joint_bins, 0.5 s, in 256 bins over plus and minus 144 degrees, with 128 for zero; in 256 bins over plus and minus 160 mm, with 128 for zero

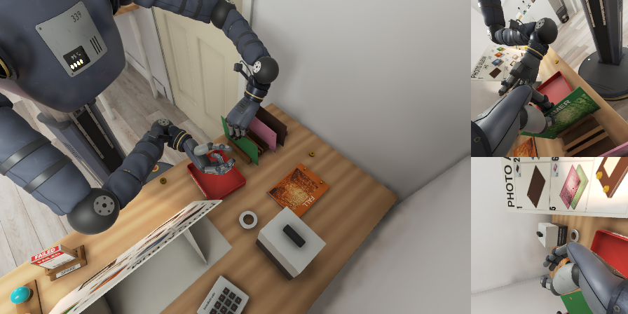R joints 47 11 -107 100 -37 -105 -124, 483 18 183, 88 36 31, 48 -65 -59, 18, tips 16 30 125, 24 63 126, 6 63 125, -10 40 66, -22 39 59. L joints 52 46 -65 97 95 -74 -77, 459 153 120, 11 0 -99, 44 90 5, 0, tips 15 -39 124, 24 -53 126, 6 -53 126, -10 -40 66, -21 -39 59. Torso joints 761. Base. Camera 640 -339 743, -20 53 -82, 92 40 3

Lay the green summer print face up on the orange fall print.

127 128 129 128 127 129 127 49 128 128 128 128 128 128 128 128 128 128 128 128 128 128 128 132 128 130 131 130 125 133 0 129 121 125 127 131 127 128 132 126 128 128 125 129 128 125 129 128 128 128
